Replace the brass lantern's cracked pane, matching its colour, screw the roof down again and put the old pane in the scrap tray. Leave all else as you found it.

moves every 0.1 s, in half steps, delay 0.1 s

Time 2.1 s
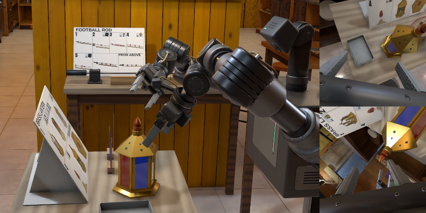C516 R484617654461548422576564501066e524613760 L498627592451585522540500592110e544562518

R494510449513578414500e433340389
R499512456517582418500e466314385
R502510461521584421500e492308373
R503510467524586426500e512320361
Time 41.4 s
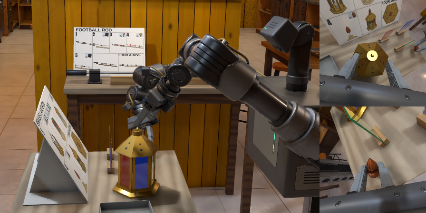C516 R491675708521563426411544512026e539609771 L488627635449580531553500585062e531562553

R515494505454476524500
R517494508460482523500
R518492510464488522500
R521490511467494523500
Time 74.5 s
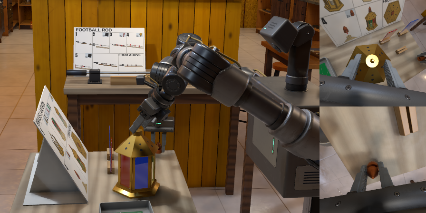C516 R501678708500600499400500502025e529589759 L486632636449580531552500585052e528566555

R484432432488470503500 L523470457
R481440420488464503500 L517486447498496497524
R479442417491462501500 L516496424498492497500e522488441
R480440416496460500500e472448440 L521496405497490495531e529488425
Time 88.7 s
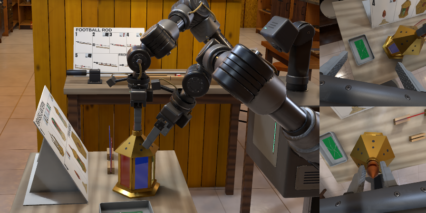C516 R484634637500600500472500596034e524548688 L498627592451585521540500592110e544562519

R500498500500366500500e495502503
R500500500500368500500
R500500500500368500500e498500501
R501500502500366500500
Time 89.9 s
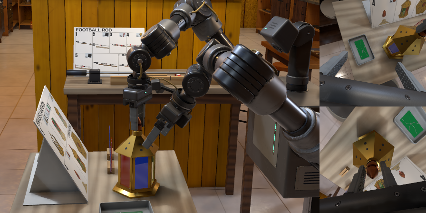C516 R484634637500600500477500403026e528545686 L498627592451584521540500592110e544562519

R500500500500492500500
hold
hold
R500500500500550500500
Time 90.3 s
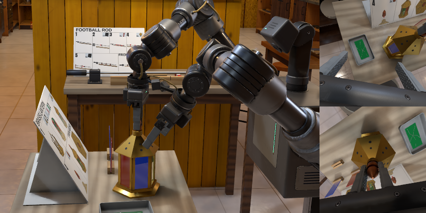C516 R484634637500600500485500401025e528545686 L498627592451584521540500592110e544562519

R500500500500600500500
R500500500500630500500
R500500500500632500500
R500500500500634500500
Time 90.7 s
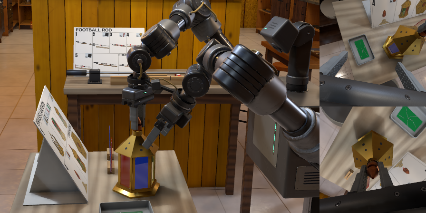C516 R484634637500600500430500428025e524548688 L498627592451585521540500592110e544562519

R500500500500634500500
R500500500500632500500
R500500500500632500500e482518509
R503500501500634500500
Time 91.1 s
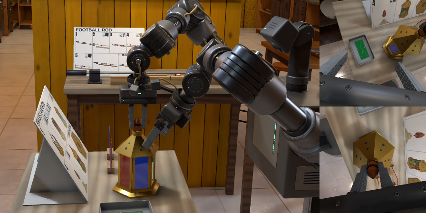C516 R484634637500600500400500509025e520552690 L498627592451584521540500592110e544562519

R503500501500632500500
R503500501500632500500e486514508
R503500501500632500500e495506503
R503500501500634500500e499500503
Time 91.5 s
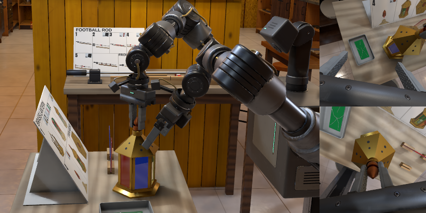C516 R484634637500600500444500583025e517555691 L498627592451585521540500592110e544562519

R503500501500634500500e501500502
R504500500500632500500e503496501
R503500498500632500500e500500500
R503500498500632500500e502498499
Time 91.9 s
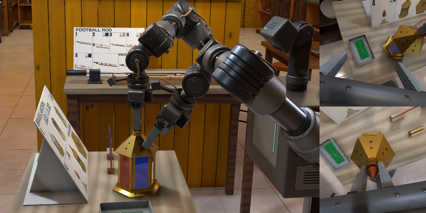C516 R484634637500600500529500596025e517555691 L498627592451585521540500592110e544562519

R503500498500632500500e498502501
R503500498500630500500e502498499
R503500498500632500500e498502501
R503500498500632500500e502498499
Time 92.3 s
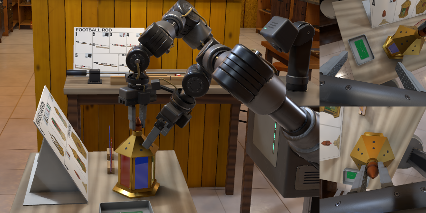C516 R484634638500600500592500539025e517555692 L498627592451585521540500592110e544562519

R502500496500632500500e497502499
R501500497500632500500e501500497
R501500497500634500500e499504498
R501500497500632500500e501500497
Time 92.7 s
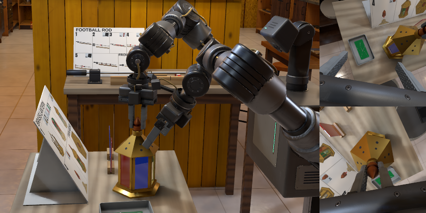C516 R484634638500600500588500453025e517555692 L498627593451585521540500592110e544562519

R501500497500624500514e499500498
R501500497500584500509
hold
hold
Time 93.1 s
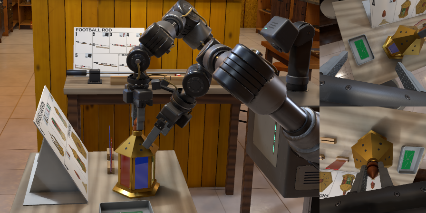C516 R484634637500600500538500408036e517555692 L498627592451584521540500592110e544562519

R500500500500492500500
R501500502500450500500
R501500502500404500500e515484493
R500500500500374500500
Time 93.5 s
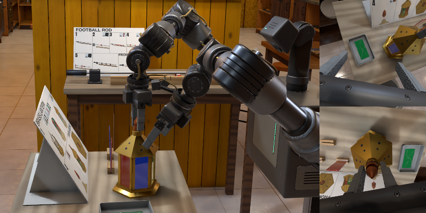C516 R484634637500600500555500416034e518554691 L498627592451585521540500592110e544562519

R500500500500368500500
R500500500500368500500e521478489
R500500500500366500500
R501500502500368500500
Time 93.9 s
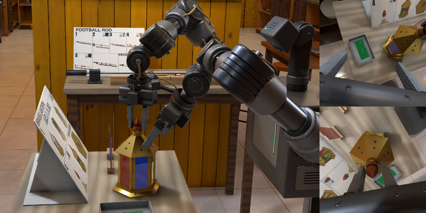C516 R484634637500600500599500488034e522550689 L498627592451585521540500592110e544562519

R500500500500368500500
R500498500498368501500
R500498500498366501500e503496501
R500500500500366500500
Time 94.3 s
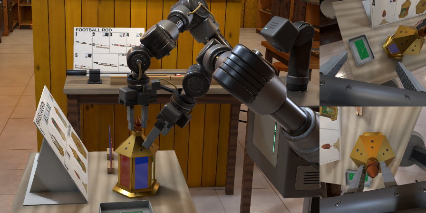C516 R484634637500600500572500569034e525547688 L498627592451584521540500592110e544562519

R500500500500366500500e496504500
R500500500500366500500e497504502
R500500500500368500500
R500500500500366500500e498500501
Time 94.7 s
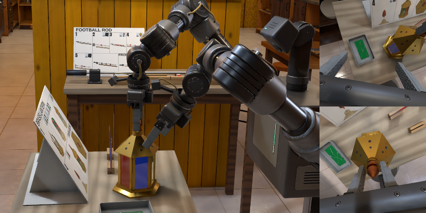C516 R484634637500600500492500600034e524548688 L498627592451585521540500592110e544562519

R500500500500366500500
R500500500500366500500e498502504
R501500502500366500500e499502503
R501500502500368500500
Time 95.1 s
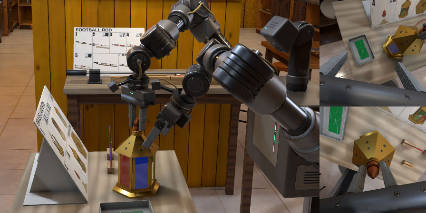C516 R484634637500600500418500557034e524548688 L498627592451584521540500592110e544562519

R500500500500366500500e501500502
R502498499500366500500
R502498499500366500500e497502502
R500500500500366500500e495504503
